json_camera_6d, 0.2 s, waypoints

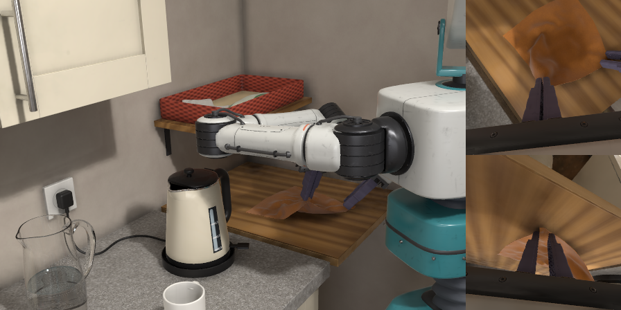R 338 139 1563, -60 68 42, -27 32 -91, 17. L 198 105 1432, -14 74 66, 91 -17 37, 2. Base. Camera 672, -4 -94 -33
{"right": {"position": [0.338, 0.139, 1.563], "rotation": [0.753, 0.658, 0.008, -0.272, 0.323, -0.906], "gripper": 0.017}, "left": {"position": [0.198, 0.105, 1.432], "rotation": [-0.387, -0.656, 0.648, 0.912, -0.169, 0.374], "gripper": 0.002}, "base": [0.000, 0.000, 0.000]}

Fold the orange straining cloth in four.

{"right": {"position": [0.338, 0.139, 1.563], "rotation": [0.747, 0.665, 0.007, -0.282, 0.326, -0.902], "gripper": 0.011}, "left": {"position": [0.198, 0.105, 1.433], "rotation": [-0.388, -0.656, 0.648, 0.912, -0.169, 0.374], "gripper": 0.004}, "base": [0.000, 0.000, 0.000]}
